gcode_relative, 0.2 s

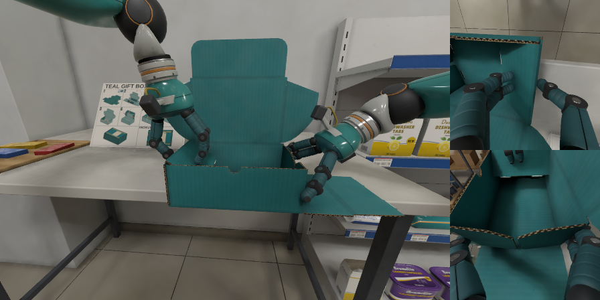R 533 -92 37, -3 80 -60, 100 5 1, 126, tips 0 -94 134, 12 75 144, -12 73 146. L 509 117 74, 11 -19 -98, 1 98 -19, 37, tips 0 28 146, 12 -26 147, -12 -26 147. Base. Head 5 18. Camera 195 8 191, 95 9 -30, 9 -100 0

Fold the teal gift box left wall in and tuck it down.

T2 G91 G1 X-0.1 Y-1.4 Z-5.2 A7.7 B0.2 C0.8 S33.9
T2 M100 (thumb) 0.0 -1.5 -0.9
